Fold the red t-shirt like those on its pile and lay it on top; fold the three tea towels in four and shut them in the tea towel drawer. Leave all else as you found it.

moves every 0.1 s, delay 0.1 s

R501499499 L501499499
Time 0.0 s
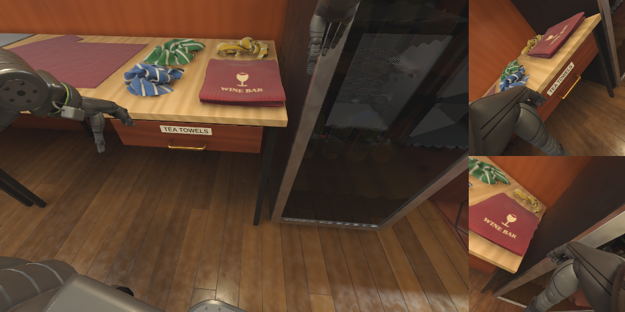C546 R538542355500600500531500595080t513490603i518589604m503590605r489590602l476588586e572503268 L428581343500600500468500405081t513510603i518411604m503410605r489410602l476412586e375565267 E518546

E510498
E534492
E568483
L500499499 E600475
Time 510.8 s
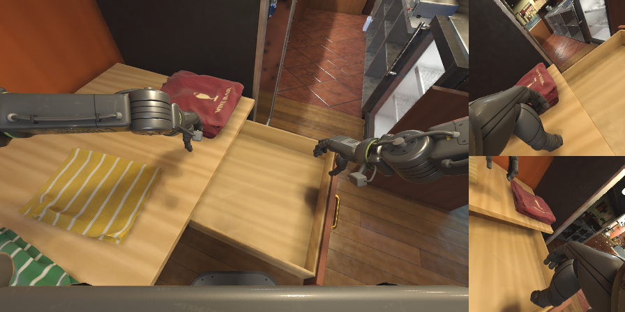C555 R557613323495600507464492593049t512508604i518570605m503570605r489570602l477572592e603511271 L471609339500600500477500403049t512491604i518430605m503430605r490429602l476428592e393552293 E500554

R457491529497511499500t500499500i500501500m500501500l500501500e468500534 L500501507500495500500t500502500i500499500
R458492528497511499500i500501500m500501500e479511531 L500501507500495500500i500499500
R460494527497510499500t500499500i500501500r500501500l500501500e489520529 L501501507500495500500i500499500m500499500r500499500l501499500
R463495525497509499500t500499500i500501500e494525527 L501500506500496500500i500499500
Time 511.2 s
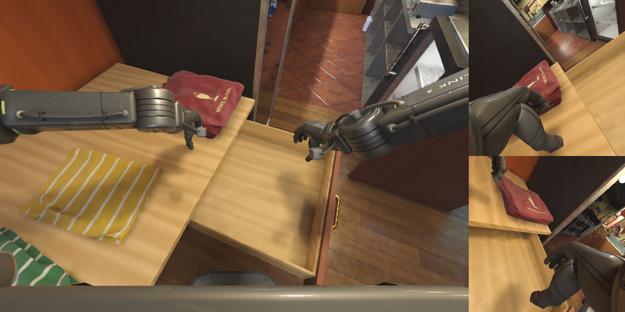C555 R543611333498600504475496597051t512508604i518571605m503571605r489572602l477574592e592509283 L471609341500600500482500402051t512493604i518429605m503429605r490428602l476426592e395552295 E500554

R467497523497508499500t500499500i500501500m500501500e496528525 L501500505500497500500i500499500m500499500r500499500
R471498519497507499500e497528523 L500500504500497500500
R475498517498506500500e497527520 L500500503500497500500
R479498514499505500500e497526518 L500500503
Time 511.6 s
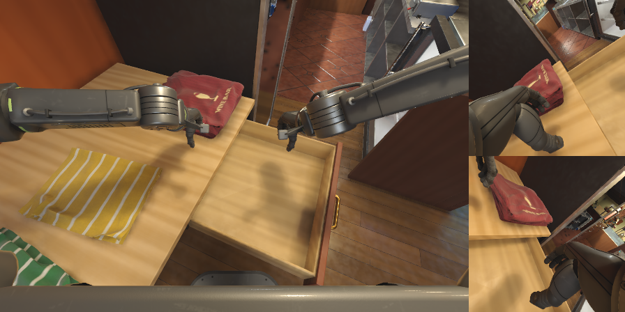C555 R533610340500600500484500599053t512507604i518572605m503572605r489572602l477574592e590517291 L471609343500600500486500401052t512493604i518428605m503428605r489428602l477425592e396552296 E500554

R483499512499504500500t500499500r500501500l500501500e498523515 Lt501501500i500499500
R488499508e499518511 L500500501500499500500
R492499505500502500500e498513508 L500500501
Re499508504
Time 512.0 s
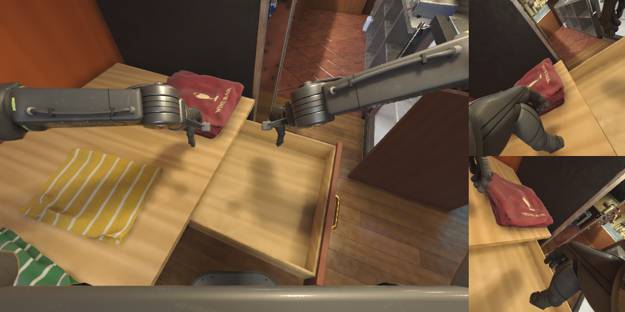C555 R528609344500600499488501599053t512506604i518572605m503572605r489573602l477575592e589524296 L471610344500600500488500401053t513494604i518427605m503428605r489427602l477425592e397552296 E500554

hold
R499500500
hold
hold
R500499499
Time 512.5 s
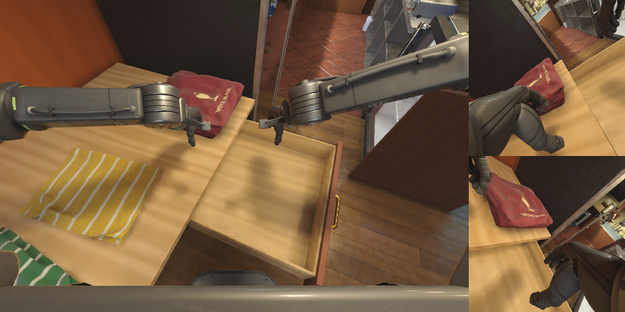C555 R527609345500600499489501599053t512506604i518572605m503572605r489573602l477575592e589525297 L471610344500600500488500401054t513494604i518427605m503428605r489427602l477425592e397552296 E500554

hold
B500501505
B499502513
B498504522
L499499498 B497506530
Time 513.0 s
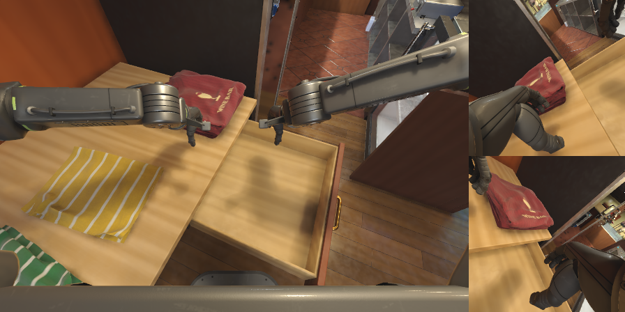C555 R527609345500600499489501599053t512506604i518572605m503572605r489573602l477575592e588525296 L471610344500600500488500401054t513494604i518427605m503428605r489427602l477425592e397552296 E500554

B496507539
B495508547
B495509554
B494511561
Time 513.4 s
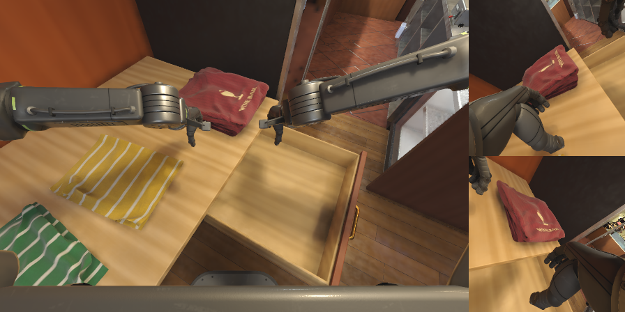C555 R527609345500600499489501599053t512506604i518572605m503572605r489573602l477575592e589525296 L471609344500600500488500401054t513494604i518427605m503428605r489427602l477425592e397552296 E500554

B494512567
B493513571
B493513575
B492513578
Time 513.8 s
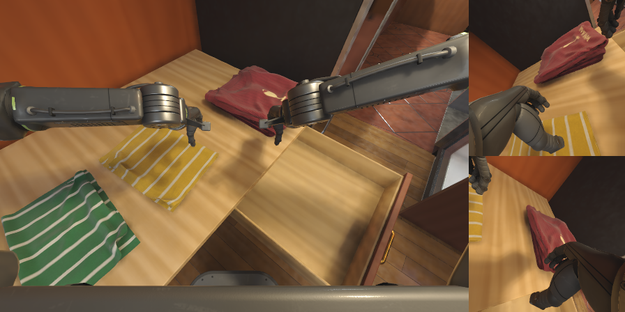C555 R527609345500600499489501599053t512506604i518572605m503572605r489573602l477575592e589525296 L471609344500600500488500401054t513494604i518427605m503428605r489427602l477425592e397552296 E500554

B492514581
B492514582
B492514581
B492514580
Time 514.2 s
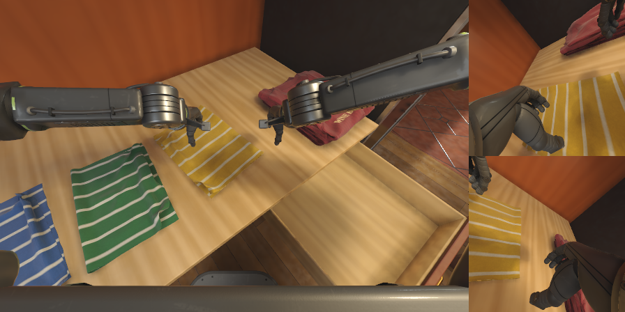C555 R527609345500600499489501599053t512506604i518572605m503572605r489573602l477575592e589525296 L471609344500600500488500401054t513494604i518427605m503428605r489427602l477425592e397552296 E500554

B492514578
B492513575
B493513571
B494512566
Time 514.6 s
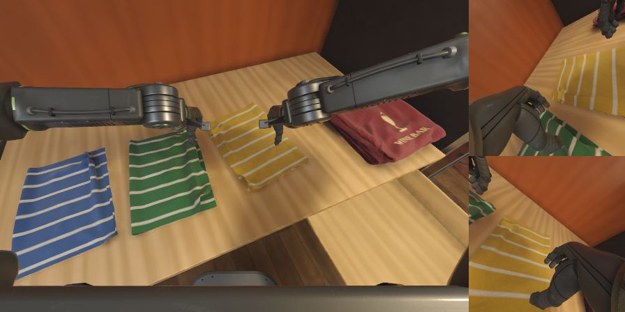C555 R527609345500600499489501599053t512506604i518572605m503572605r489573602l477575592e589525296 L471610344500600500488500401054t513494604i518427605m503428605r489427602l477425592e397552296 E500554

B494510560
B495509553
B496508546
B496507538
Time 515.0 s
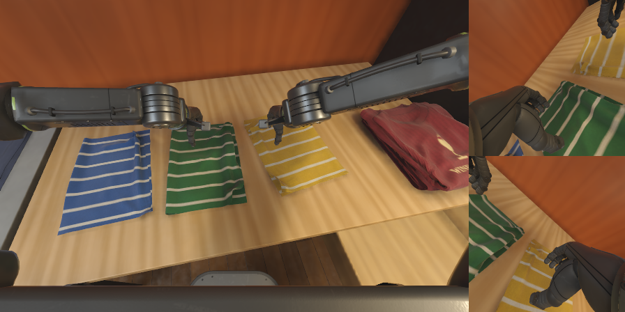C555 R527609345500600499489501599053t512506604i518572605m503572605r489573602l477575592e589525296 L471610344500600500488500401054t513494604i518427605m503428605r489427602l477425592e397552296 E500554

B497505530
B498504521
B499502512
hold
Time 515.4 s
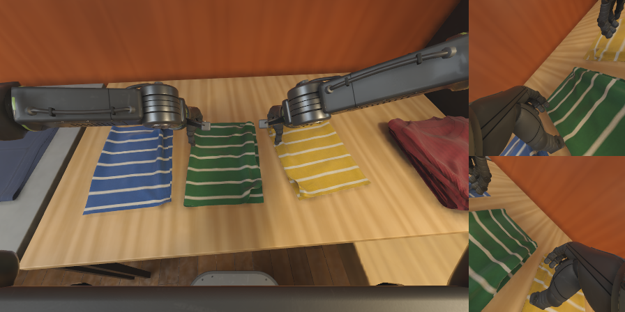C555 R527609345500600499489501599053t512506604i518572605m503572605r489573602l477575592e589525297 L471609344500600500488500401054t513494604i518427605m503428605r489427602l477425592e398552297 E500554

hold
hold
hold
hold
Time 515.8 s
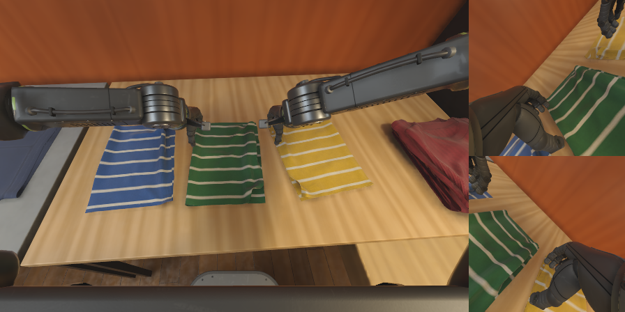C555 R527609345500600499489501599053t512506604i518572605m503572605r489573602l477575592e589525297 L471609344500600500488500401054t513494604i518427605m503428605r489427602l477425592e397552296 E500554

hold
R502499499
R507496501501500500500
R515492503502501499500
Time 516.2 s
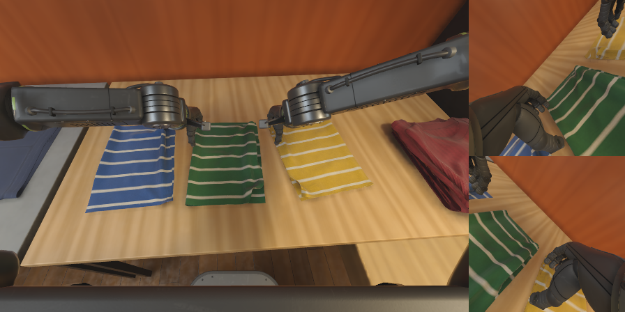C555 R527609345500600499489501599053t512506604i518572605m503572605r489573602l477575592e589525296 L471609344500600500488500401054t513494604i518427605m503428605r489427602l477425592e397552296 E500554

R525487505503502499500e514492486
R535481506504503498500e520489479
R545476506506503498500e526487471
R553472505507504499500e531488463
